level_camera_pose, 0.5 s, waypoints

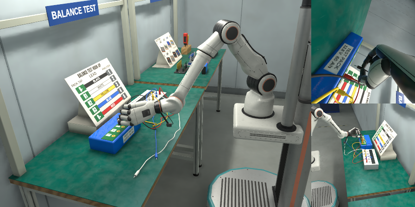R -210 623 1217, -80 22 56, -57 0 -82, 0, tips 25 54 154, 26 79 157, 9 64 89, -15 62 79, -31 60 72. Base. Camera 756, -2 42 91, 100 5 0
R447656554420522556443500418000t500500500i500500500m500500500r500500500l500500500 B500500500

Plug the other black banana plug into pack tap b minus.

R448659554420522556443500418000t500507497i501493497m500500499r499500500l501500500
